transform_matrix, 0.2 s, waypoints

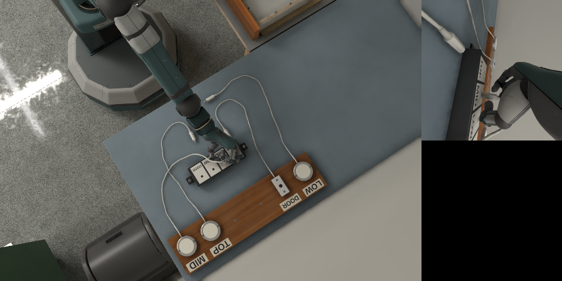R 807 55 46, 64 -43 -63, 67 72 18, 12, tips 16 28 106, 17 66 107, 6 44 67. Camera 898 -62 1394, -13 9 -99, 55 83 0
matrix: -0.379 0.666 0.642 0.807 0.541 0.723 -0.431 0.055 -0.751 0.184 -0.634 0.046; gripper: 0.012; thumb: 0.016 0.028 0.106; index: 0.017 0.066 0.107; middle: 0.006 0.044 0.067

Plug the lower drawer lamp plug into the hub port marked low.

matrix: -0.384 0.660 0.646 0.798 0.537 0.728 -0.425 0.061 -0.751 0.184 -0.634 0.054; thumb: 0.018 0.028 0.106; index: 0.017 0.067 0.108; middle: 0.006 0.044 0.073
